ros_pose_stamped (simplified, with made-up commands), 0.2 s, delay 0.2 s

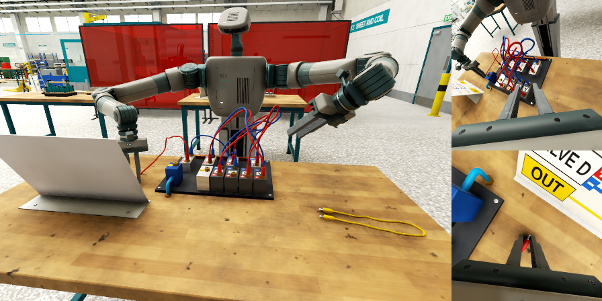R 555 -356 875, 12 6 -99, 42 -91 0, 19. L 584 244 1105, -50 -56 -66, -53 80 -28, 34. Base. Camera 1347 117 1327, -93 -12 -36, -13 99 0
right_pose: {position: {x: 0.5547, y: -0.3564, z: 0.8750}, orientation: {x: -0.974, y: -0.215, z: -0.064, w: 0.015}}
right_gripper: {position: 0.0192}
left_pose: {position: {x: 0.5844, y: 0.2438, z: 1.1048}, orientation: {x: 0.208, y: -0.886, z: 0.237, w: 0.340}}
left_gripper: {position: 0.0341}
base: {forward: 0.0000, left: 0.0000, turn_left: 0.000}

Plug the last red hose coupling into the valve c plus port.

right_pose: {position: {x: 0.5549, y: -0.3560, z: 0.8742}, orientation: {x: -0.975, y: -0.213, z: -0.064, w: 0.012}}
right_gripper: {position: 0.0186}
left_pose: {position: {x: 0.5845, y: 0.2437, z: 1.1048}, orientation: {x: 0.208, y: -0.886, z: 0.237, w: 0.340}}
